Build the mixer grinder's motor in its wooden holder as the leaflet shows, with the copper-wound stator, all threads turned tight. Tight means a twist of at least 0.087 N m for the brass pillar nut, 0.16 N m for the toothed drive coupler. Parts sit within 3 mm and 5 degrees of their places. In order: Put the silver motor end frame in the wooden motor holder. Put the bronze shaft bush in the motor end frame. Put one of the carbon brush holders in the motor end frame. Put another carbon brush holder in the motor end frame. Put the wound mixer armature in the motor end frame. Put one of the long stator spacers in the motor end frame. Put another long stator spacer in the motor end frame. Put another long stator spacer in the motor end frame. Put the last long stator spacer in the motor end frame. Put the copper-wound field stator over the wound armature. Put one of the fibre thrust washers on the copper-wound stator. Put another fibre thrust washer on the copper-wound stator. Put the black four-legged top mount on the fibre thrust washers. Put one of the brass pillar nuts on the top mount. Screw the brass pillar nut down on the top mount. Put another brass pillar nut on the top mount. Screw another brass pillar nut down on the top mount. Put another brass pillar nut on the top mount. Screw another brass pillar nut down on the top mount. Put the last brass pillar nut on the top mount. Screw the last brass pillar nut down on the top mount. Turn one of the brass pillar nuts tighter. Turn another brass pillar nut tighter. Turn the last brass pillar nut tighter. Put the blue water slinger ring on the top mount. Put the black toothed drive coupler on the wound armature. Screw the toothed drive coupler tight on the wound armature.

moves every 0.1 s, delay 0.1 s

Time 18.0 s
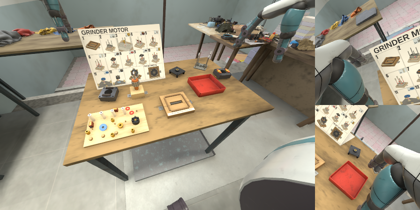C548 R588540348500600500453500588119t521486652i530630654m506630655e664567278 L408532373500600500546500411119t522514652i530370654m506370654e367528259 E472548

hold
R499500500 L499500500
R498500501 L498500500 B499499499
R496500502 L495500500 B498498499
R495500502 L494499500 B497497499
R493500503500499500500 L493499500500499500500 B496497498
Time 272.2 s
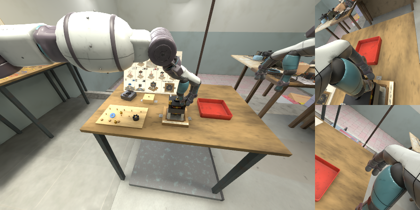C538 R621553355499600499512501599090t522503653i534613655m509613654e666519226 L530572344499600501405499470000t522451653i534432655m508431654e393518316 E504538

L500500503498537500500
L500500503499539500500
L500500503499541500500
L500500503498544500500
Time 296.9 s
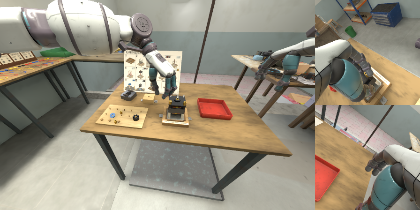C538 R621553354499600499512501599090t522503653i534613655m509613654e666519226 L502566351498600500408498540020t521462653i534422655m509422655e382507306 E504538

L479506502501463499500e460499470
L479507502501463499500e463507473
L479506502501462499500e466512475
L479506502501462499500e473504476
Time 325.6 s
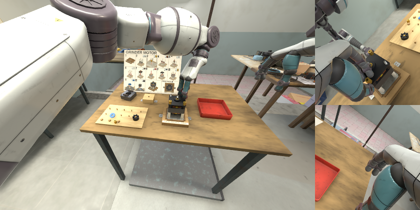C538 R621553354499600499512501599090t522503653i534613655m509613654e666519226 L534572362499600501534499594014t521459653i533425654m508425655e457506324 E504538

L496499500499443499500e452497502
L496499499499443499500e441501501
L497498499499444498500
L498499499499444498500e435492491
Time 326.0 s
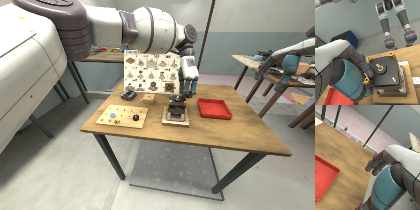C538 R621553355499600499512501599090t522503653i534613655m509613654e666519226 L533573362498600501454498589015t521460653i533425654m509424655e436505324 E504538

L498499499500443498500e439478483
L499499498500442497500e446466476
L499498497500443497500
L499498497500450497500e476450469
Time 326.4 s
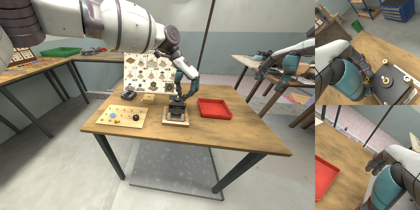C538 R621553354499600499512501599090t522503653i534613655m509613654e666519226 L533572361498600500404498526015t521460653i533425654m509424655e416491315 E504538

L500499498501457498500
L501499499501462499500
L500499499501469499500e516455472
L499499499501476499500e508474482
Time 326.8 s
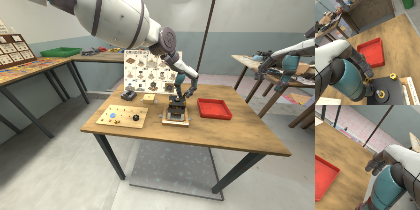C538 R621553355499600499512501599090t522503653i534613655m509613654e666519227 L533572361499600499404499471015t521460653i533425654m509424655e419470303 E504538

L499500499501480499500e499490492
L499500500501481500500e496497497
L500500499500481500500e496499498
L501500499500481500500e498500499
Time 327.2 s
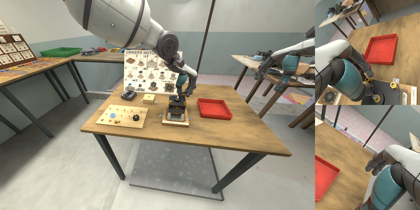C538 R621553355499600499512501599090t522503653i534613655m509613654e666519226 L532572361500600499417500445015t521459653i533425654m509424655e418468301 E504538

L501500499501479500500t500501501e502498499
L501500499501476500500e506497499
L501500500500475500500e509496499
L501500500500475500500e512498501
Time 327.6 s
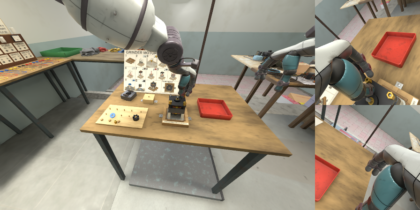C538 R621553354499600499512501599090t522503653i534613655m509613654e666519226 L533572360501600500439500421016t521460654i533425654m509424655e420467301 E504538

L501500500500470501500e512504507
L501500500500460501500e515516516
L501501500500453501500t500496500i500501501m500503500e524522521
L502502500500449501500t500493500i500504501m500506500e536522522
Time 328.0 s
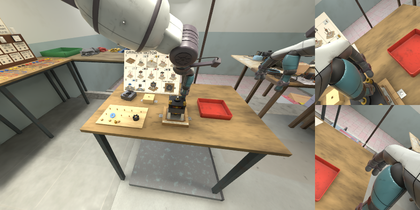C538 R621553354500600499512501599090t522503653i534613655m509613654e666519226 L533572361501600500490500401015t521460654i533425655m509424655e425472307 E504538

L503501500500450502500i500505500e537529525
L502500498500467502500t500493499i500507499m500506499e524528521
Lt500499499i500507499m500506499e509518512
Lm500501500
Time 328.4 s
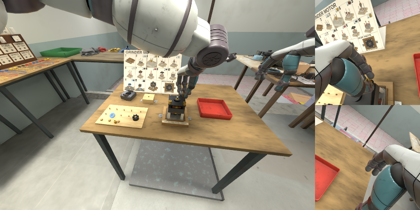C538 R621553354499600499512501599090t522503653i534613655m509613654e666519226 L533572360501600501537500407003t521455654i533431655m510430655e434482314 E504538

Lt500497499i500500499m499501500
Lt500492498i500501499m499500499
L501501499500504501500t501489497i499503498m499503498e495507503
L499501499500523501500e466530511
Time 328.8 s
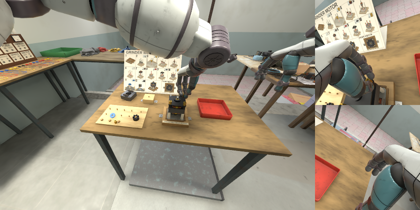C538 R621553355499600499512501599090t522503653i534613655m509613654e666519226 L534572360500600501535501406001t521452653i534431654m509431654e433484315 E504538

L497501500499543500500t501494499
L495501501499552499500t501495499m500504499
L496501500500552499500t501493498i499504499e444526496
L497501500500547499500t501492498i499505499m500503499e453524495
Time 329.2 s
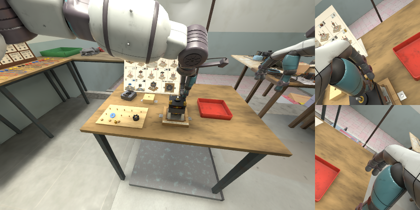C538 R621553355499600499512501599090t522503653i534613655m509613654e666519226 L533572360499600500468500405000t522451653i534431654m509432654e412497317 E504538

L497501501500541499500
L497501501500538498500i498507498m500504498e472524498
L498501501499536498500
L498501502499535499500
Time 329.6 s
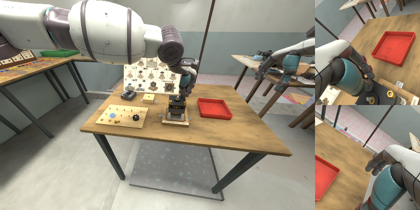C538 R621553354499600499512501599090t522503653i534613655m509613654e666519226 L533572360499600501422500438000t522450653i534431655m509432654e400506316 E504538

L498501502499535499500
Re500499500 L499501502499535499500e498548511
L499502502499536500500
L499502502499537500500
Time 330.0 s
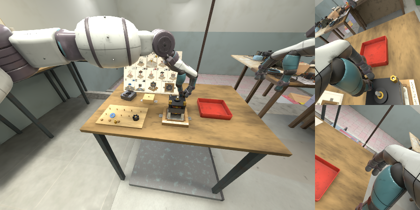C538 R621553355499600499512501599090t522503653i534613655m509613654e666519226 L532572361500600501401500484000t522451653i534431655m509432654e400523320 E504538

L499502501499539500500
L500501501499542501500e532524514
L500501502499546501500
L501502501499551501500e551512514
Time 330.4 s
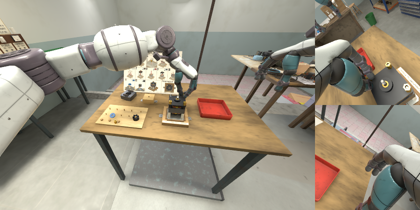C538 R621553354500600499512501599090t522503653i534613655m509613654e666519226 L532572362501600501410500543000t521450653i534431655m509432654e412534325 E504538

L501502501500555501500
L502501501500556502500e565493510
L502501500500555502500e564488507
L502501500500551502500
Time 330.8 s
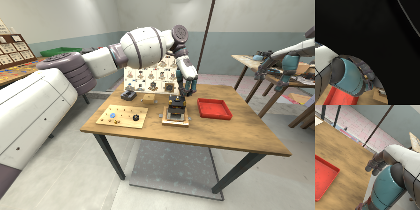C538 R621553355500600499512501599090t522503653i534613655m509613654e666519226 L533572362502600501468500595000t521451653i534432655m509432654e436534330 E504538

L502501500500544502500e548485500
L502501499501540503500e539460495
Re500501500 L502501499501540502500t500492497m500502499e537437489
L502500499501542502500e539433484
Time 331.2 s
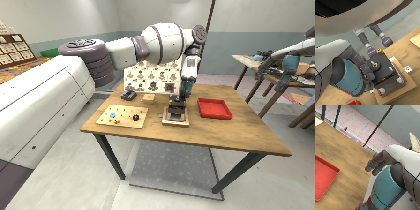C538 R621553354500600499512501599090t522503653i534613655m509613654e666519226 L534572362502600500529500596000t521452653i533432654m509433653e453520328 E504538

L501500499501539501500t500494498i499504499m500501500e533444483
L501500500501524501500t500498500i500501500m500501500
L500500500501509501500t500500501i500499500m500499500
Lt500501500
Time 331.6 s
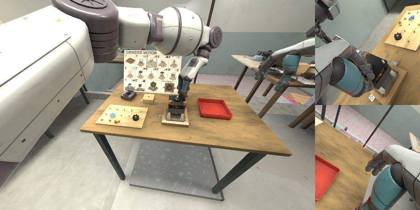C538 R621553354499600499512501599090t522503653i534613655m509613654e666519227 L534572362501600500562500578000t521453654i534431655m509433654e461506324 E504538

Li500499500
L500500500t500501499i500499500m500498500
Lt500503499i500496499m500495500
Lt500508500i500493500m500490501
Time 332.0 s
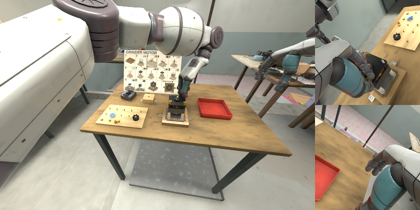C538 R621553354499600499512501599090t522503653i534613655m509613654e666519226 L534572362500600500562500578004t521455653i534429655m508431653e462505324 E504538

Lt500506500i499492499m501490501
Li500496500
Lm500499500
Li500501501m500502500
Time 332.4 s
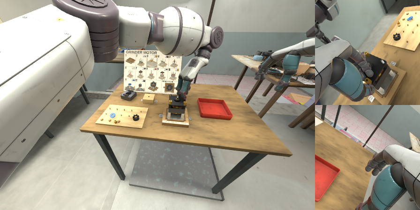C538 R621553354499600499512501599090t522503653i534613655m509613654e666519226 L534572362500600500562500579017t521460653i534423655m509423654e462505324 E504538

hold
Li500501500
hold
L500500500500495500500
L499500500500475500500e489502502
L498500501500454500500e475502503
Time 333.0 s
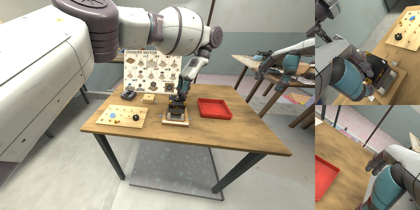C538 R621553355499600499512501599090t522503653i534613655m509613654e666519226 L534572362500600501550499587016t521460653i534424654m509424654e460506324 E504538

L497500501499444499500e462499503
L496500500499443499500
L497499500499443499500
L497498499499444498500
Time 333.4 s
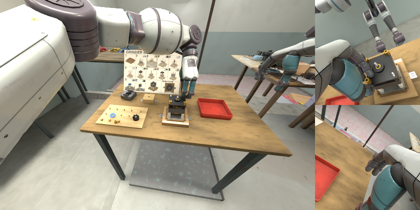C538 R621553354499600499512501599090t522503653i534613655m509613654e666519226 L533573362498600501471498596016t521460653i534424654m509424654e442505325 E504538

L498498499500444498500e435490490
L498498498500443498500e439478483
L499499498500442497500e447466476
L499498498500444497500e459455470
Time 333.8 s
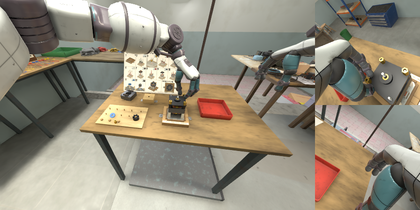C538 R621553354499600499512501599090t522503653i534613655m509613654e666519226 L533572362498600500410498543016t521460653i534424654m509424654e419496318 E504538

L499499497500451497500e478450469
L500499497501458498500
L500500498501462499500
L500499499501469499500e516455472
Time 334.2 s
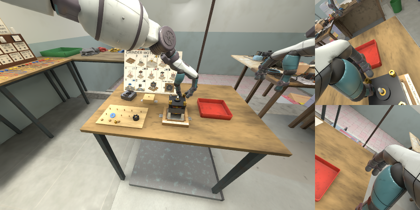C538 R621553355499600499512501599090t522503653i534613655m509613654e666519226 L533573361499600499402499480016t521460653i534424654m509424654e418474305 E504538

L500499499501477499500e507476483
L499500500501481499500e498492493
L499500500501481500500e496498497
L500500499500481500500t501500500e497499499
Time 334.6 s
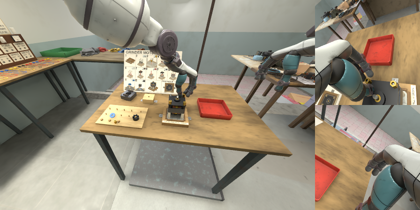C538 R621553354499600499512501599090t522503653i534613655m509613654e666519226 L532572361500600500413500450015t520460653i534424654m509424654e419468301 E504538

L501500499500481500500e499499499
L501500499501479500500e502498499
L500501499501477501500e505497499
L501500500501475500500e509496499
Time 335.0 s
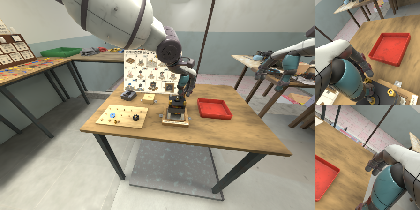C538 R621553354499600499512501599090t522503653i534613655m509613654e666519226 L532572360500600500432500426016t521460653i534424654m509424654e419468301 E504538

L501499500500475500500e512496500
L501500500500471501500e514500504
L501500500500462501500e516511513
L502501500501454501500t500499500i500501500m500501500e522521521
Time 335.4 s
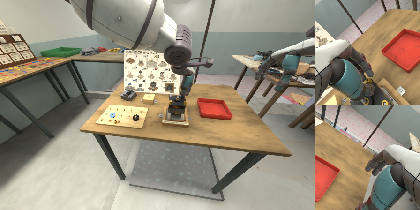C538 R621553355499600499512501599090t522503653i534613655m509613654e666519227 L533572361501600499471500404016t522460653i534424654m509424654e424469304 E504538

L502500501501450501500t500496500i500504500m500504500e530527525
L502501500500450502500e533536529
L501501499500466502500t500496500i500505500m500505500e523534524
L501502498500486502500t500496500i500505500m500505500e510522514
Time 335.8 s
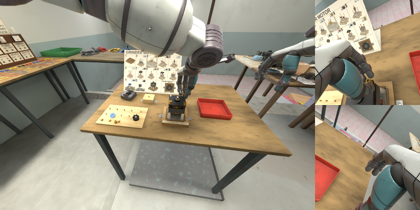C538 R621553354499600499512501599090t522503653i534613655m509613654e666519226 L533572360502600501534500406008t522456653i534428654m509427654e433482314 E504538

Lt500496500i500505500m500499500
Lt500496500i500505500m500498500
L500500499t499500500i500501500m500501500
L500501500499503501500t500497498i499502498m500504499e496505502
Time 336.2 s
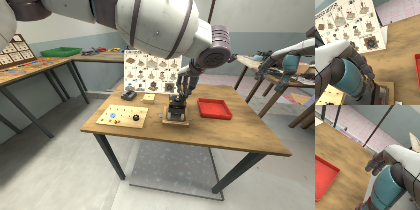C538 R621553355499600499512501599090t522503653i534613655m509613654e666519227 L534572360500600501537501407004t522454653i534431655m509428654e434484315 E504538

L499501500499521500500i499502498e471522507
L497501499500542500500
L496500500500552499500t500496499m500503499
L496499500500552499500t500495499i499503499e444524496
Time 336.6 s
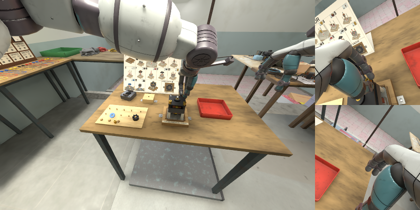C538 R621553354499600499512501599090t522503653i534613655m509613654e666519226 L533572360499600500488500401002t522453652i534431654m509431654e418493317 E504538

L497499501500547499500i499504499e453522495
L497500501500542499500t499495499i499505499m499503499
L497500501500538498500t500494498i499506498e470524498
L498500501500536498500
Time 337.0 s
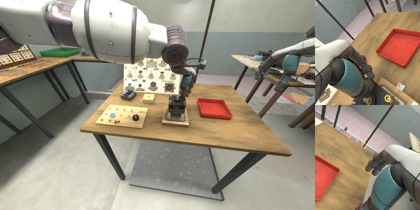C538 R621553354499600499512501599090t522503653i534613655m509613654e666519226 L533572360499600501432500427000t522451652i534431655m509431654e402502316 E504538

L498500501499534498500
L498500502499533499500m500503499e493522504
L499500502499533499500i498506498
L499500501500535500500t500496499e505530510
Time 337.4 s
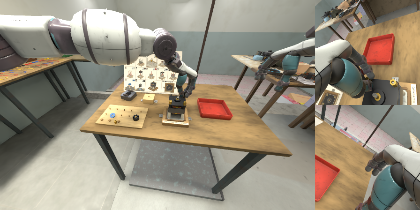C538 R621553354499600499512501599090t522503653i534613655m509613654e666519226 L532572361500600501405500468000t522451652i534431654m508431654e399512317 E504538

L499500502499536500500
L499500502499537500500
L500500502499541500500e527531515
L500500502500545500500
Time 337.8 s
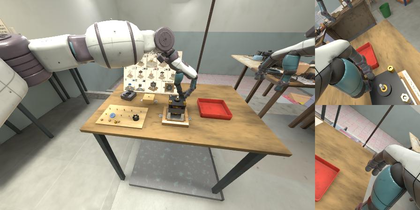C538 R621553354500600499512501599090t522503653i534613655m509613654e666519226 L532572361500600501403500523000t521451652i534431654m508431654e406526323 E504538

L501500502499549501500e549517516
L501500502499553501500
L502500501500556501500e566504513
L502500501500557502500
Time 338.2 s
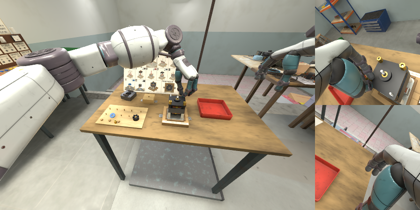C538 R621553354500600499512501599090t522503653i534613655m509613654e666519226 L533572362502600500445501584000t521451652i534431654m508432654e428533329 E504538

L502500500501554502500e563494505
L502500500501546502500t500495498e550491501
L502500499501540503500e540471496
L502500499502540503500e538445491
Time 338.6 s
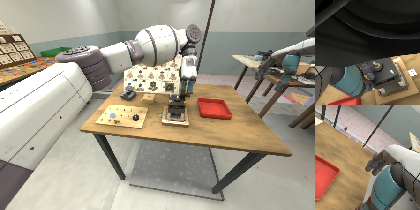C538 R621553354500600499512501599090t522503653i534613655m509613654e666519226 L534572362502600499512501599000t521452652i533432654m508433654e449528330 E504538

L502499499502542502500e538431484
L502499499501541501500i499503499e536439482
L501499500501527501500t500498500i500501500m500501500
Lt500501500i500499500m500499500e509484494
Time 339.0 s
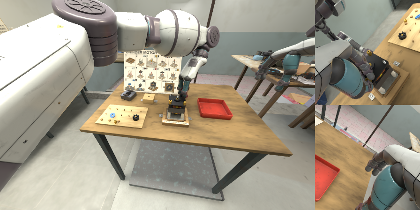C538 R621553355499600499512501599090t522503653i534613655m509613654e666519227 L534572362501600499561500579000t521452652i534432654m508432654e461506324 E504538

L499500501501502501500
Lt500501500i500499500m500499500
Lt500501500i500499500m500498500
Lt500503500i500497500m500496500
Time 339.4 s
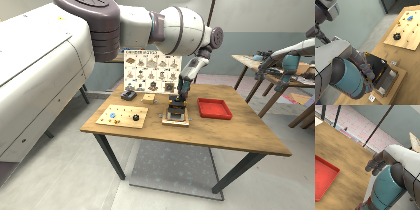C538 R621553355499600499512501599090t522503653i534613655m509613654e666519226 L534572362500600500562500578003t521454652i534430654m508431654e462505324 E504538

Lt500504500i500496500m500494500
Lt500503500i500496500m500495500
Lt500501500i500498500m500496500
Lm500499500
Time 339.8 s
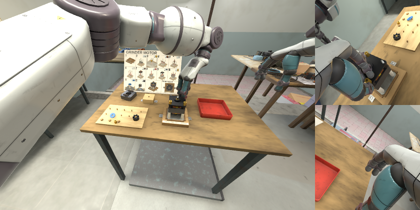C538 R621553354499600499512501599090t522503653i534613655m509613654e666519226 L534572362500600500562500578011t521457652i534426654m508425654e462505323 E504538

L500500500i500499500
Lt500501500
Lt501502500i500498500m501499500
Lt501502501m501499501
L500500500500497500500
L499500500500479500500t500501501
L499500500500457500500e477505504
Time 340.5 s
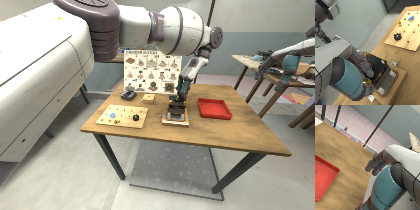C538 R621553355499600499512501599090t522503653i534613655m509613654e666519227 L534572362500600500552500585015t521459653i534424654m509424655e460506324 E504538

L497500501500445500500e465501504
L496499500500443499500e453495502
L497499499499444498500e441501501
L497498499499444498500
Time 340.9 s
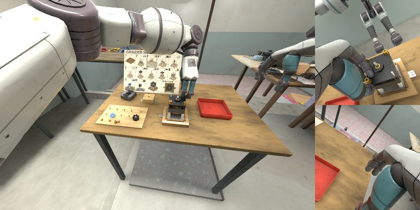C538 R621553355499600499512501599090t522503653i534613655m509613654e666519226 L533572362499600501475498597015t521460654i534424654m509424655e443505325 E504538

L497500499499444498500e435493492
L498498499500443498500e438479484
L499499497500442498500e446467477
L499498497500443497500e458456471
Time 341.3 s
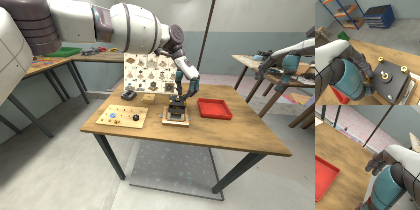C538 R621553354499600499512501599090t522503653i534613655m509613654e666519226 L533573361497600500412498547015t521460654i534424654m509424655e420497319 E504538

L499498497500449497500
L500499498501456498500e494446468
L501500499501461498500
L500499499501468498500e517452471
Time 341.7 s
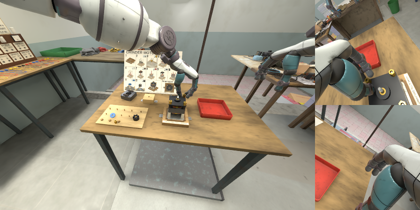C538 R621553355499600499512501599090t522503653i534613655m509613654e666519226 L533573361499600500402499482015t521460654i534424654m509424655e417475306 E504538

L499499499501475499500e509472481
L499500499501480500500e500489491
L499500500500481500500e496497497
L500500500500481500500t501501500e497499498
